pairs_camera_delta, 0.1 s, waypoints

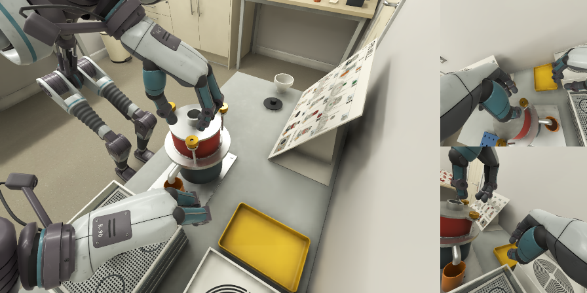R -64 123 364, 36 31 88, 89 -39 -23, 15, tips 21 40 153, 30 76 154, 6 75 154. L -66 -57 396, 0 63 77, -100 -7 5, 38, tips 22 -29 153, 34 -87 155, 9 -87 154. Base. Camera 540, 1 -63 -77

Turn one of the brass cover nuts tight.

R: position x=+0 y=-1 z=+0 rotation rx=-0.2 ry=-0.1 rz=+0.5 grip=+1 thumb thumb_x=-1 thumb_y=+0 thumb_z=-1 index index_x=+0 index_y=+0 index_z=+0 middle middle_x=+0 middle_y=+0 middle_z=+0 | L: position x=+5 y=+33 z=+24 rotation rx=-0.2 ry=-7.6 rz=-9.7 grip=+1 thumb thumb_x=+0 thumb_y=+0 thumb_z=+0 index index_x=+0 index_y=+1 index_z=+0 middle middle_x=+0 middle_y=+0 middle_z=+0 | base forward=+0 left=+0 turn_left=+0.0
